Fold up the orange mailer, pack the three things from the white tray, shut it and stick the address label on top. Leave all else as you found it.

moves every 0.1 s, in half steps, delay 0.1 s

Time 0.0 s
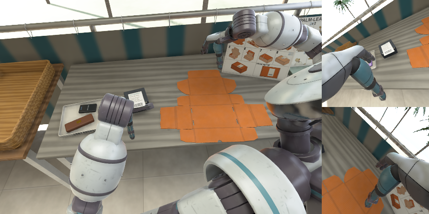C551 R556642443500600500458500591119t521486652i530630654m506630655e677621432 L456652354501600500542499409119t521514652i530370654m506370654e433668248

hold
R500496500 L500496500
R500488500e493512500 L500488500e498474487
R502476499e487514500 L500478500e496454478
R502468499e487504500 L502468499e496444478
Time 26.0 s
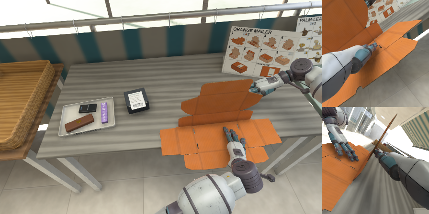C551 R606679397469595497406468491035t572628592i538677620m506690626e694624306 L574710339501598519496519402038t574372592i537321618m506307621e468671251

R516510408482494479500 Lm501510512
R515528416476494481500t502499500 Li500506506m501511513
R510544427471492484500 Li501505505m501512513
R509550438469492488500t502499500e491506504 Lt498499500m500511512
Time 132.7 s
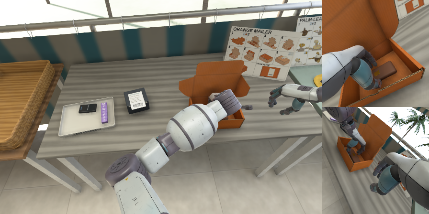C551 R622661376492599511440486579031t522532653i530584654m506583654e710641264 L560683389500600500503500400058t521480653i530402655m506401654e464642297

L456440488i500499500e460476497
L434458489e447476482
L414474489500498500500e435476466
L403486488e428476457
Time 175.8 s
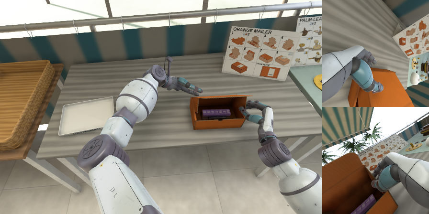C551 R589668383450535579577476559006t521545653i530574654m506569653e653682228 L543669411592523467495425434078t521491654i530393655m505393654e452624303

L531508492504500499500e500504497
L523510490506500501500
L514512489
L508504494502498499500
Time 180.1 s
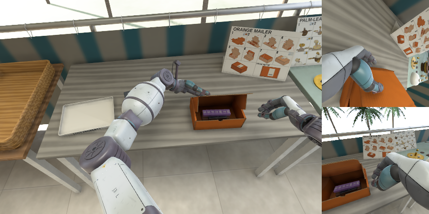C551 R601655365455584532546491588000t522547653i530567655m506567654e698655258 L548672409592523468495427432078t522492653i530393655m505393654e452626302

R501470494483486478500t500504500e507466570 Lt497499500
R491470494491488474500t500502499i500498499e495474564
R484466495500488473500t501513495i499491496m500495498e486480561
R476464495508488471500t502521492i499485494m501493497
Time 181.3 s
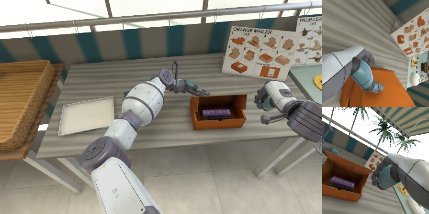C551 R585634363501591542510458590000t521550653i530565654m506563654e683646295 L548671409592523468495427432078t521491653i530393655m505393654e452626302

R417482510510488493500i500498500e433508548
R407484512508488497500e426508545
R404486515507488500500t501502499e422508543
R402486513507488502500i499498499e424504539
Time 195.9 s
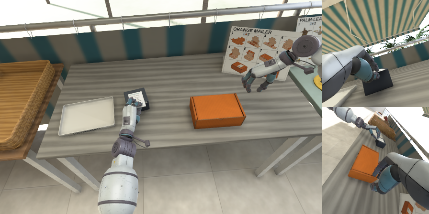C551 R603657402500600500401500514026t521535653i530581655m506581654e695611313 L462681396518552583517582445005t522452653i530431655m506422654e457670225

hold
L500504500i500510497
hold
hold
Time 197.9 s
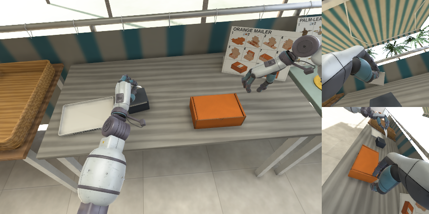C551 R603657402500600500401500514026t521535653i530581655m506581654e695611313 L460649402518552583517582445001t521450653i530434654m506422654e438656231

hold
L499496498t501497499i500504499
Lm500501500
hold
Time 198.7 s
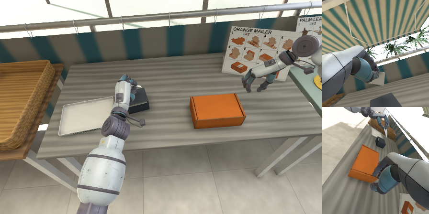C551 R603657402500600500401500514026t521535653i530581655m506581654e695611313 L460648402518552583517582445000t521450653i530435655m506424654e439657231

L607502492500504500500t501496499
L607502492500504500500
L605502494500504500500
L604502495500504500500e547532512
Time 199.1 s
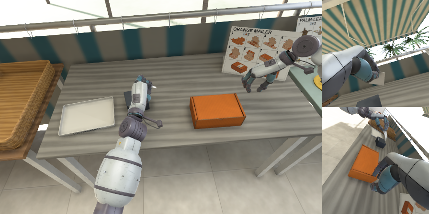C551 R603657402500600500401500514026t521535653i530581655m506581654e695611313 L484649400521552583515582444000t521450653i530435655m506424654e450665232

L602502493500506500500e547530512
L604504492500506500500e551528512
L605502494502504499500e554528512
L605500494502504499500e556528515
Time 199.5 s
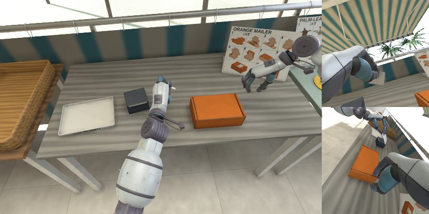C551 R603657402500600500401500514026t521535653i530581655m506581654e695611313 L506649398524552582514582444000t521450653i530435655m506424654e461671235

L604504492500506500500e558528514
L602502493e561526514
L602502493500504500500e565524514
L604504492500506500500
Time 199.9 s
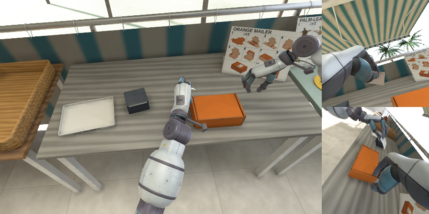C551 R603657402500600500401500514026t521535653i530581655m506581654e695611313 L529649397526552582512582444000t521450653i530435655m506424654e475677238

L604504492
L602502493499504498500
L604502495500506500500
L596502495
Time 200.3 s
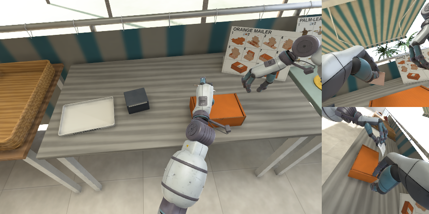C551 R603657402500600500401500514026t521535653i530581655m506581654e695611313 L552650395529552581510582444000t521450653i530435655m506424654e492682240

L559502496500502500500e538506507
L520500497e504500505
Li500504499e492498503
hold
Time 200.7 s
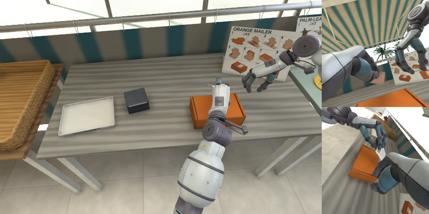C551 R603657402500600500401500514026t521535653i530581655m506581654e695611313 L563650394530552580509582444000t521450653i530435655m506424654e497683241

hold
hold
L503502500
L501504502
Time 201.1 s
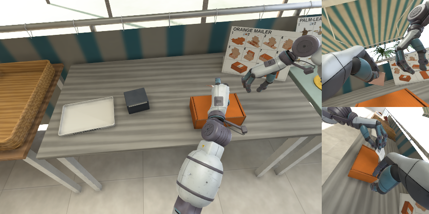C551 R603657402500600500401500514026t521535653i530581655m506581654e695611313 L563650394530552580509582444000t521450653i530435655m506424654e497683241

hold
hold
hold
L500516490
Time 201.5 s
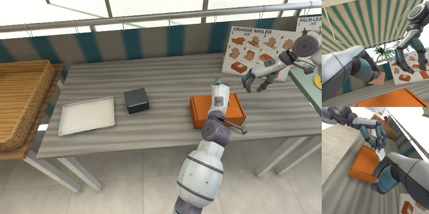C551 R603657402500600500401500514026t521535653i530581655m506581654e695611313 L563650394530552580509582444000t521450653i530435655m506424654e497683241

L500532483
L500540480
R497500500 L500536480500502500500
R481506502 L500538480
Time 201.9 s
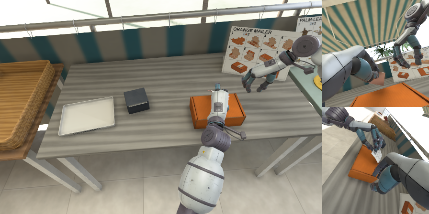C551 R603657402500600500401500514026t521535653i530581655m506581654e695611313 L563658390530552580509582443000t521450653i530435655m506424654e500684234

R458512501 L500538480
R430520500 L502538479
R408526501 L502534479
R400528500 L502538479
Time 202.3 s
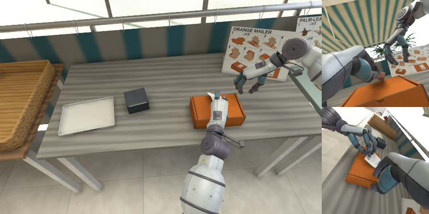C551 R589662402500600500401500514026t521535653i530581655m506581654e687615317 L563666386530552580509582443000t521450653i530435655m506424654e504685226

R400526497e441516532 L501536482
R402526496500500500500e442512529 L499522488
R408526494 L499506496
R425528494
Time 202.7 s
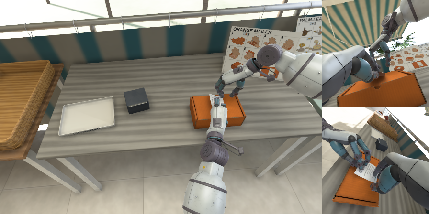C551 R568667402500600500401500514026t521535653i530581655m506581654e674619324 L563670383530552580509582443000t521450653i530435655m506424654e508686221

R448532494
R476534498
R492532499
R500520500
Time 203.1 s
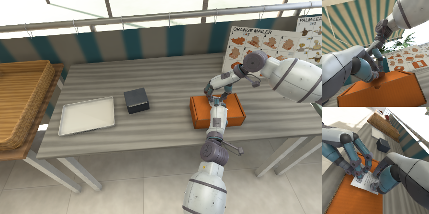C551 R560674401500600500401500514025t521535653i530580654m506580654e668622325 L563670383530552580509582443001t521451653i530435655m506424654e508686221

hold
R503512500
Rt501501500m499500501
hold
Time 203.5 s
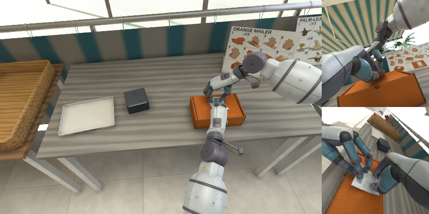C551 R560674401500600500401500514025t521535653i530580654m506580654e668622325 L563671383530552580509582443001t521451653i530435655m506424654e508686221

hold
Ri500501500m500501501
L500498503
Ri500502501
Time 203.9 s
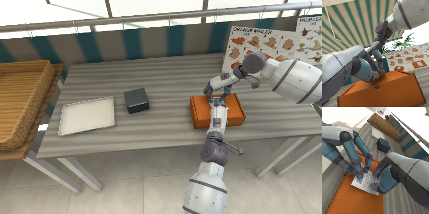C551 R560674401500600500401500514025t521535653i530580654m506580654e668622325 L563670383531552580509582443001t521451653i530435655m506424654e507686221

L500500503
Rm500502501
hold
Lt501497499i500502499
Lt501500500i500501500
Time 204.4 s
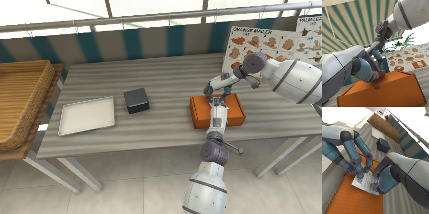C551 R560674401499600500401499514025t521535653i530580655m506580654e668622324 L563670383531552580509582443001t521451653i530435655m506424654e507686221

Rm500502501 Lt500501500i500499500m500499500
Rt502501500 Lt500501500
Rt502501501 Lt500501500i500499500m500498500
Rm500503501 Lt500502500i500498500m500498500
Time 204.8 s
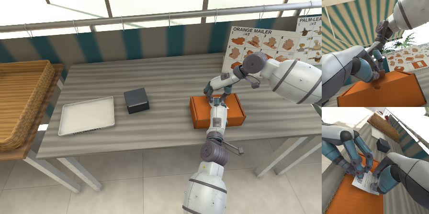C551 R560674401499600500401499514025t521535653i530581655m506580654e668622324 L563670383531552580509582443004t521452653i530434655m506423654e507686221

Lt500506500i500495500m500495500
Ri500501500 Lt500512500i500489500m500492500
Rt502500500 Lt500514499i500487499m500492500
Lt501512499i500491500
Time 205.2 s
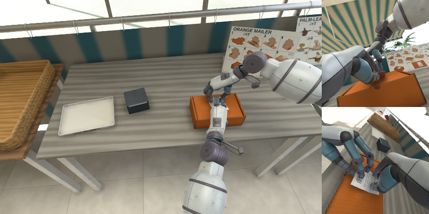C551 R560674401500600500401500514025t521536654i530581655m506581654e668622325 L563670383530552580509582443020t521461653i530426655m506416654e507686221

Rm500502501 Lt501508499m500499500
Lt502504500m500502500
Ri500500499 Lt502502500m500503500
Rt501499499 Lt502500501m500503500
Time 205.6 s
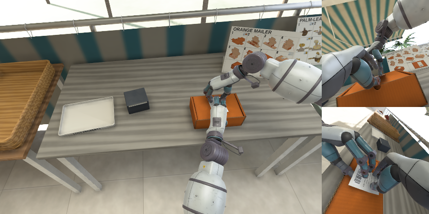C551 R560674401500600500401500514025t522536654i530581655m506581655e668622325 L563670384530552580509582444033t520469652i530419655m506414654e508686221

Lt502499501
Rt500499500i500500501m500501501 Lt502498501m500502500
Ri500502501m500501501 Lm500503500
Rt500505499i500499500m500499500 Lt502498500
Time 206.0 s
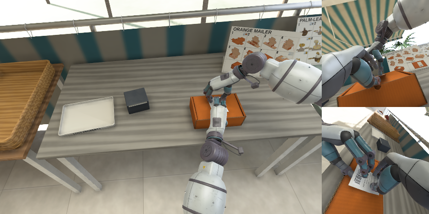C551 R560674401500600500401500514025t522535653i530581654m506581654e668622325 L563670383530552580509582443030t521468653i530419655m506417654e507686221

Rt500510498i500495499m500497499 Lt502498500
Lt502498500
Rt500505499i500497499 Lt501498500
Rt499493502i500502501m500502501 Lt501498500
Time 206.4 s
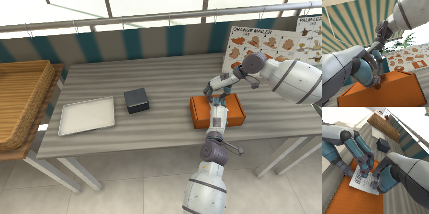C551 R560674401499600500401499514014t522544651i530578654m506578654e668623325 L563670383531552580509582443026t522466653i530419655m506419654e507686221

Rm500503501
Rt499491502i500503501m500503501 Lt500499500
Rt499491502m500503501
Rt499490502i500503501 Lt499500500
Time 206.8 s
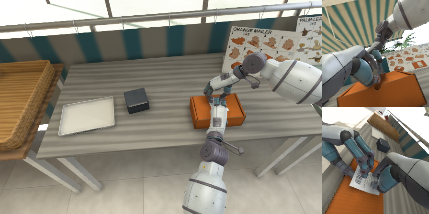C551 R560674401499600500401499514018t522541652i530579654m506580654e668623324 L563670383531552580509582443025t523464653i530419655m506419654e507686221

Rt499489502i500504501
L498504501
Rt499490501
Lt498500500
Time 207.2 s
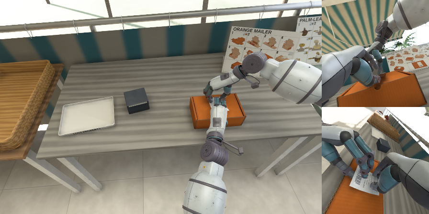C551 R560674401500600500401500514025t521536653i530581655m506581655e668622325 L563671383531552580509582443025t523464653i530419655m506419654e507686221

Rt500492501
R504512499t500495501
Rt500496501
Rt500497501i500501500 L500500500
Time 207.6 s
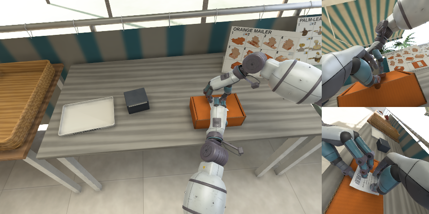C551 R560674401500600500401500514029t521532654i530581655m506581655e668622325 L563671383531552580509582443025t522464653i530419655m506419654e507686221

Rt500498501 L501500494t498500500
Rt500498500 L501500492t500501500
Rt500499500m499500500 L502500489t501500500
L500500490t501500500
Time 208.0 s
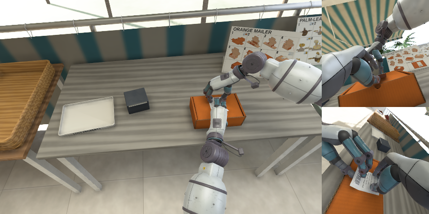C551 R560674401500600500401500514029t521532654i530582655m506581655e668622325 L563670382530552580509582443025t521465653i530419655m506419654e507686219

Rt501500500 L500502490
Rt500501500i500499499 L501502492
L503500490
Rt501502500i500499500m501500500 L502500489
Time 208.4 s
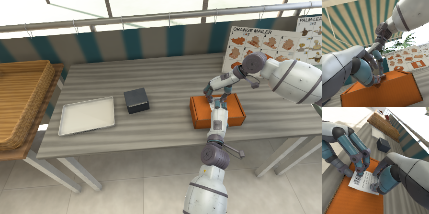C551 R560674401500600500401500514028t521533653i530581654m505581654e668622325 L563670379530552580509582443025t521465653i530419655m506419654e508686217

L500500490
Rt501502500 L500500493
Rt501502500m500499500
Rt501503500
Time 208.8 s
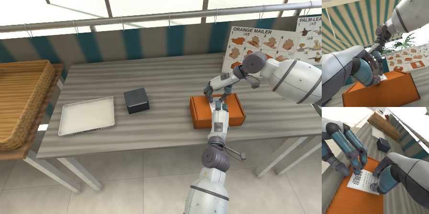C551 R560674401500600500401500514028t521533653i530581655m506581654e668622325 L564670377530552580509582443025t521465653i530419655m506419654e508686215

hold
Ri500499500
R502506499t501503500m500500501 L492500493
R503494490 L472496473
R503486480t501503499 L455490456
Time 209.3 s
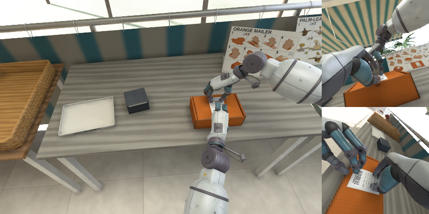C551 R561673400500600500401500514024t522536654i530580655m506581655e669622324 L561670374530552580509582443025t521465653i530419655m506419654e505685212

R504490465t500500499 L448486451
R503504460t500499500m500500499 L445486456
R504522475 L438484464e433484468
R501524492e506504495 L429482476e424480475
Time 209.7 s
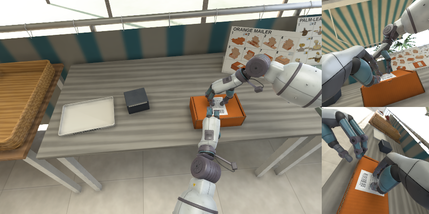C551 R561674394500600500401500514024t522536653i530580655m506581654e673624321 L548666365530552580509582443025t521465653i530419655m506419654e492682203

R499516498 L420480487e421476484
Ri500501500 L414478495e417472490
L410476497e415468494
R499506496 L408476501e414466495
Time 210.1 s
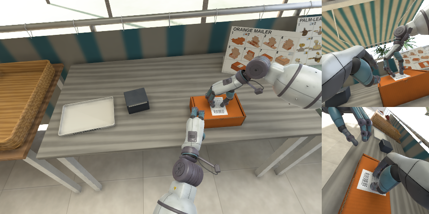C551 R561674393500600500401500514024t521536653i530580654m506580654e673623322 L530661362531552580509582443025t521465653i530419655m506419654e473676201

R500492487 L407474502
R501484474t501499500 L421476502
R504486462 L458486501
R506504458 L492498499
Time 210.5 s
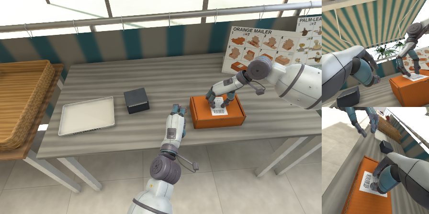C551 R561672388500600500401500514025t521535653i530581654m506581654e677623320 L514657363531552580509582443025t521465653i530419655m506419654e459669200

R504522472
R502526486
Rt500501500 L498504501
hold
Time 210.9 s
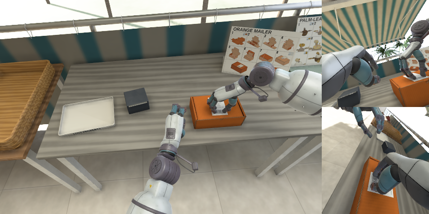C551 R562674384500600500401500514025t521535653i530581654m506580654e679624318 L515657363530552580509582443025t521465653i530419655m506419654e460670200

hold
hold
R502488499
R507464500
R527450502
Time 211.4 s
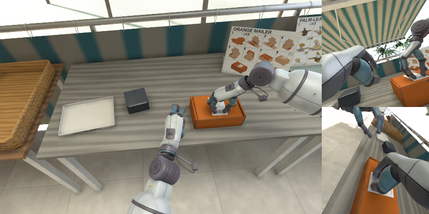C551 R562673384500600500401500514025t521536653i530581654m506581654e679623318 L514657363530552580509582443025t521465653i530419655m506419654e460670200

R550456500
R576466501e554472479
R592470503e563468470
R600474503
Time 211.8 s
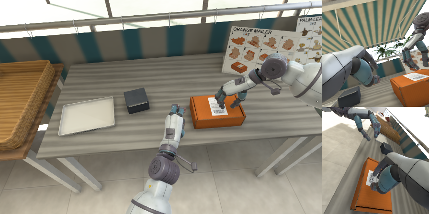C551 R575663384500600500401500514025t521536653i530581654m506581654e691617314 L514657363530552580509582443025t521465653i530419655m506419654e460670200

R598474501
R598474501
R598474501
R598474501
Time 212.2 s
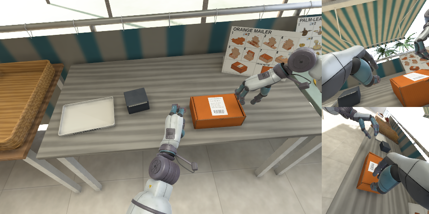C551 R596657384499600500401499514025t521536653i530581654m506581654e704612305 L514657363530552580509582443025t521465653i530419655m506419654e460669200

R591476502e548468467
R558486501
hold
R498500501
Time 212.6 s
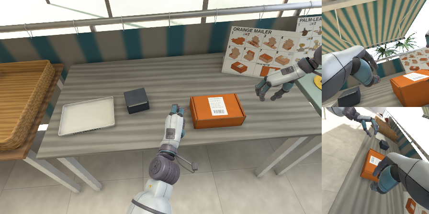C551 R612653384499600500401499514025t521536653i530581654m506581654e710608299 L515657363530552580509582443025t521465653i530419655m506419654e460670200

hold
hold
hold
hold
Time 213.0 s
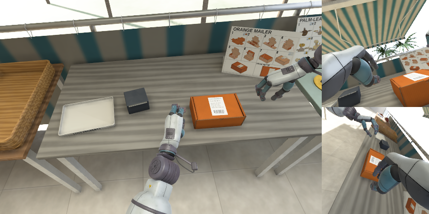C551 R612653385500600500401500514025t521536653i530581654m506581654e710607300 L514657363530552580509582443025t521465653i530419655m506419654e460670200

hold
R500500500
hold
hold
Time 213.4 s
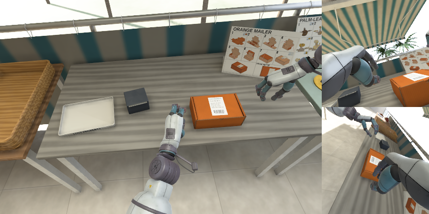C551 R612653385500600500401500514025t521536653i530581654m506581654e710607300 L514657363530552580509582443025t521465653i530419655m506419654e460670200

hold
hold
hold
hold
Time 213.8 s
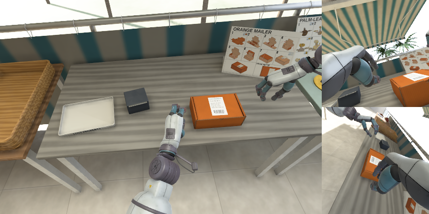C551 R612653385500600500401500514025t521536653i530581654m506581654e710607300 L514657363530552580509582443025t521465653i530419655m506419654e460670200

done
